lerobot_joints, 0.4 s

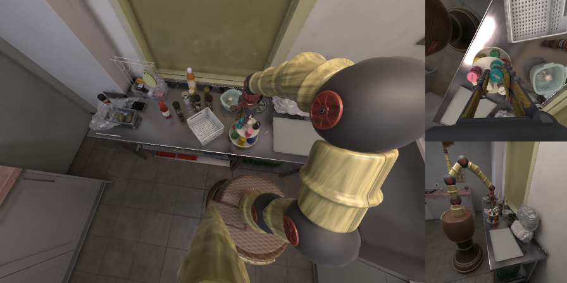R joints -20 -1 35 105 0 42 66, 462 160 219, 0 -1 -100, 71 70 -1, 32. Torso joints 262. Base. Camera 30 209 927, 35 10 -93, 27 -96 0
{"j1.pos": -20.4, "j2.pos": -1.3, "j3.pos": 34.8, "j4.pos": 105.1, "j5.pos": -0.5, "j6.pos": 41.6, "j7.pos": 66.3, "grip.pos": 24, "t1.pos": 262.5, "forward.pos": 0.0, "left.pos": 0.0, "turn_left.pos": 0.0}

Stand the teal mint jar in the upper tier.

{"j1.pos": -20.5, "j2.pos": -0.8, "j3.pos": 35.7, "j4.pos": 105.2, "j5.pos": -0.5, "j6.pos": 39.7, "j7.pos": 66.5, "grip.pos": 19, "t1.pos": 262.6, "forward.pos": -0.1, "left.pos": 0.1, "turn_left.pos": 0.0}
